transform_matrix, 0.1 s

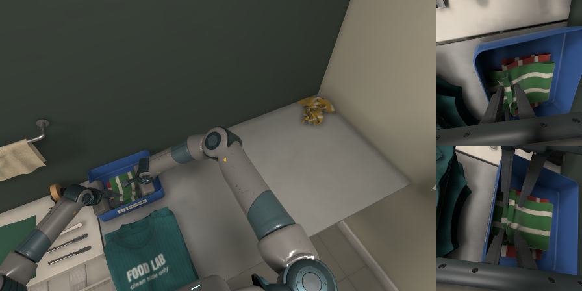R 730 77 58, 27 32 -91, 96 0 28, 26. L 730 167 57, 26 -33 -91, 96 -1 28, 26. Base. Camera 54 -48 1119, 56 -23 -79, -42 -91 -4
right matrix: -0.089 0.960 0.266 0.730 0.946 -0.002 0.325 0.077 0.312 0.280 -0.908 0.058; gripper: 0.026
left matrix: 0.097 0.960 0.263 0.730 0.945 -0.005 -0.328 0.167 -0.313 0.280 -0.907 0.057; gripper: 0.026
base: 0.000 0.000 0.000

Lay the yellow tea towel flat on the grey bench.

right matrix: -0.088 0.960 0.266 0.723 0.946 -0.003 0.324 0.077 0.312 0.281 -0.908 0.064
left matrix: 0.098 0.960 0.263 0.723 0.945 -0.007 -0.326 0.168 -0.312 0.280 -0.908 0.063
